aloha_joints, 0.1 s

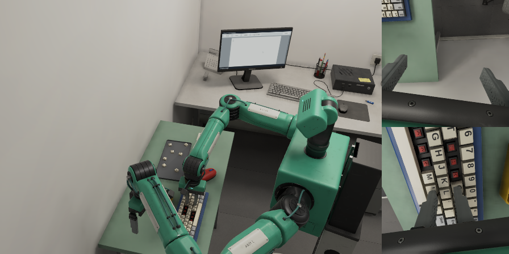R joints 91 5 -103 96 -90 77 -12, 488 97 48, -1 0 -100, 97 22 -1, 25. L joints 112 70 -94 105 101 -104 36, 520 430 273, 0 0 -100, 0 100 0, 110. Torso joints 578. Base. Camera 34 1175 1317, 32 -74 -59, -90 -43 4
[1.948, 1.230, -1.645, 1.830, 1.768, -1.809, 0.620, 1.00, 1.596, 0.087, -1.803, 1.675, -1.566, 1.339, -0.211, 0.22, 0.578, 0.000, 0.000, 0.000]

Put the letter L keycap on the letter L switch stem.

[1.948, 1.230, -1.645, 1.830, 1.768, -1.809, 0.620, 1.00, 1.596, 0.086, -1.803, 1.675, -1.566, 1.339, -0.211, 0.28, 0.578, 0.000, 0.000, 0.000]
